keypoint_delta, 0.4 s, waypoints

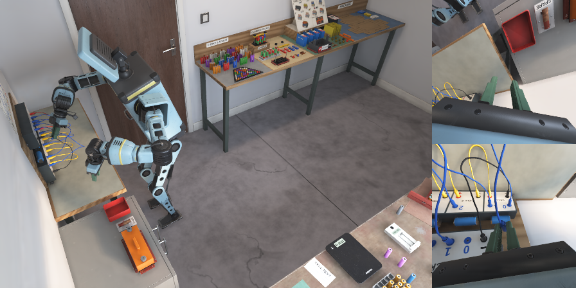R -943 1182 1365, -38 82 -43, 75 0 -66, 11. L -628 1202 1071, -26 97 3, -10 1 -99, 30. Base. Camera 1432, -1 68 73, 100 2 0

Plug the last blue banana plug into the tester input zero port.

R447475546489500524463500532 L500501499501499500501499500 B500500500
